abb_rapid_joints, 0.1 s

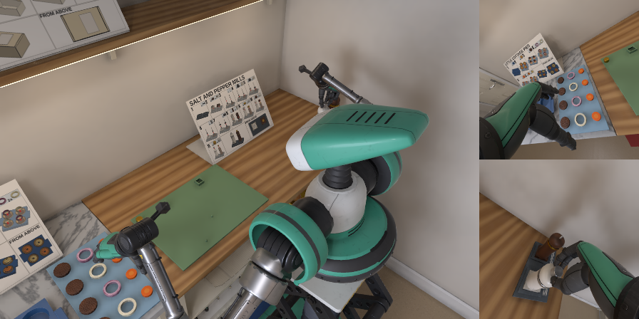R joints 50 76 -26 88 40 -110 85, 436 -615 186, -1 0 -100, -8 -100 0, 20, tips 15 29 125, 23 64 125, 6 63 126, -10 43 56, -22 42 51. L joints -4 55 55 126 63 -108 16, 342 480 239, 0 0 -100, -96 -26 0, 96, tips 15 12 123, 21 -106 124, 4 -106 125, -13 -107 122, -28 -104 102. Torso joints 266. Base. Camera -231 654 1037, 52 -55 -65, -73 -69 0
T_ROB_R: MoveAbsJ [49.9,76.2,-26.1,87.6,39.6,-109.5,85.2], vmax, fine, tool0;
T_ROB_R: g_MoveTo 19.5;
T_ROB_R: Set_thumb [15.0,29.0,124.6];
T_ROB_R: Set_index [23.4,64.0,124.9];
T_ROB_R: Set_middle [5.7,62.9,125.6];
T_ROB_R: Set_ring [-10.1,42.7,56.0];
T_ROB_R: Set_little [-21.8,42.0,51.1];
T_ROB_L: MoveAbsJ [-3.8,54.9,55.3,126.4,63.2,-107.6,16.0], vmax, fine, tool0;
T_ROB_L: g_MoveTo 96.0;
T_ROB_L: Set_thumb [15.1,12.0,123.1];
T_ROB_L: Set_index [21.1,-105.7,124.2];
T_ROB_L: Set_middle [4.0,-106.2,125.3];
T_ROB_L: Set_ring [-12.5,-106.9,121.5];
T_ROB_L: Set_little [-28.1,-104.4,102.2];
Set_torso [266.0];
Set_base [0.0,0.0,0.0];

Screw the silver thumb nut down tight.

T_ROB_R: MoveAbsJ [49.9,76.2,-26.1,87.5,39.6,-109.6,85.2], vmax, fine, tool0;
T_ROB_R: g_MoveTo 22.2;
T_ROB_R: Set_thumb [15.0,27.6,123.5];
T_ROB_R: Set_index [23.4,66.0,124.8];
T_ROB_R: Set_middle [5.7,65.5,124.5];
T_ROB_R: Set_ring [-10.2,42.9,55.7];
T_ROB_R: Set_little [-21.2,41.2,51.8];
Set_base [0.0,0.1,0.0];
